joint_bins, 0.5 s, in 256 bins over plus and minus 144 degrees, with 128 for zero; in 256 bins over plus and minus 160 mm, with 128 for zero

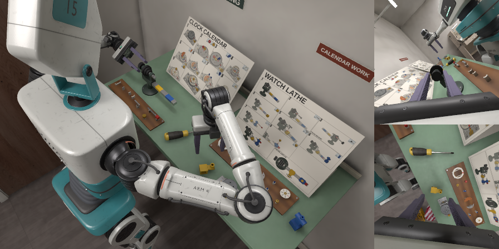R joints 94 68 -76 129 -77 103 -168, 334 -270 160, 0 0 -100, 78 -62 0, 78. L joints 60 49 -77 38 -11 107 33, 479 287 116, -11 -99 0, -82 9 -56, 42. Torso joints 391. Base. Camera -119 -585 1003, 44 42 -79, 70 -72 1

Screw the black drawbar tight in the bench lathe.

128 128 128 128 128 128 128 155 131 129 121 129 133 127 183 85 128 128 128 128
